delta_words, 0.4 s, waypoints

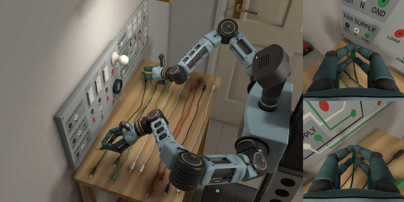R -17 1090 1273, -64 46 62, 77 31 56, 0, tips 19 -4 132, 19 7 132, -19 10 132, -19 -7 132. L -166 1055 799, -87 47 -14, -23 -14 96, 0, tips 19 5 132, 19 -6 132, -19 -9 131, -19 9 131. Base. Camera 1169, 0 71 70, 100 0 0

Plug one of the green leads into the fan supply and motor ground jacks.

R left 29 up 33 near 132 tipnear 4 ccw 25 tipleft 10 open 1t500506497i500490496m500489496r500510496 L left 6 up 24 near 6 tipaway 2 cw 27 tipleft 3t500493497i500511495m500507497r500493497 B500500500
